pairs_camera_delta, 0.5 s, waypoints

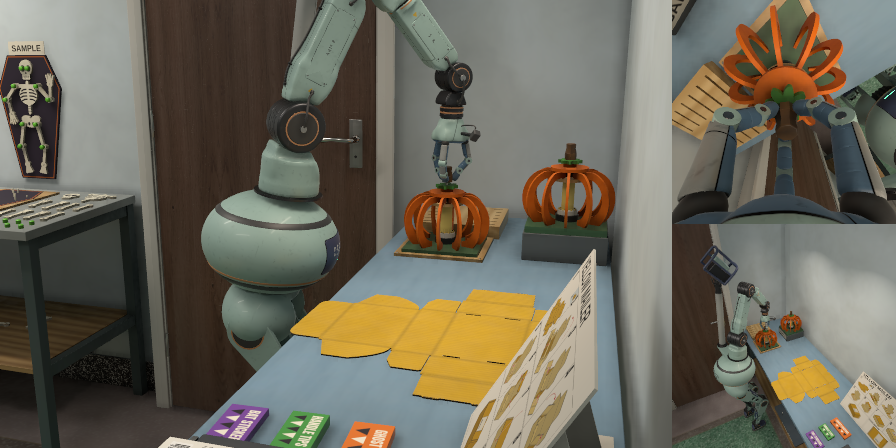R 290 -124 1920, -1 97 26, -100 0 -6, 20, tips 0 -15 145, 17 10 145, -16 10 145. Base. Camera 1307, -1 -97 -24

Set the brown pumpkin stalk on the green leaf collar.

position x=+0 y=+3 z=+1 grip=+3 thumb thumb_x=+0 thumb_y=+29 thumb_z=-19 index index_x=-36 index_y=-21 index_z=-30 middle middle_x=+37 middle_y=-21 middle_z=-31 | base forward=+0 left=+0 turn_left=+0.0
